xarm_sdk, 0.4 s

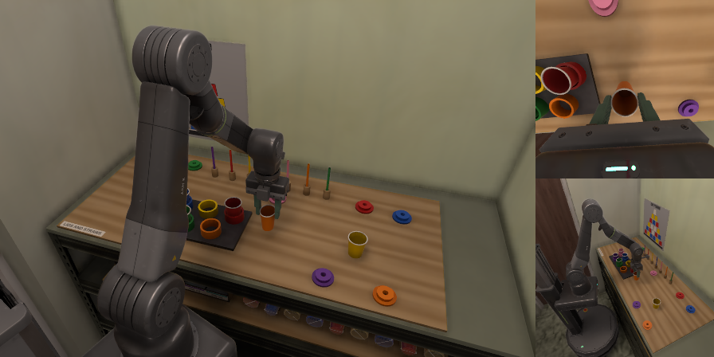R 499 23 114, 0 0 -100, 29 -96 0, 46. Base. Camera -145 -439 826, 65 47 -60, 58 -82 -1
arm.set_servo_cartesian([498.8, 22.8, 113.6, 179.8, 0.0, 16.8])
arm.set_gripper_position(353)
base.move(0.0, 0.0, 0.0)

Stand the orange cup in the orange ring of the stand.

arm.set_servo_cartesian([449.7, 106.5, 116.3, 180.2, 0.1, 16.8])
arm.set_gripper_position(342)
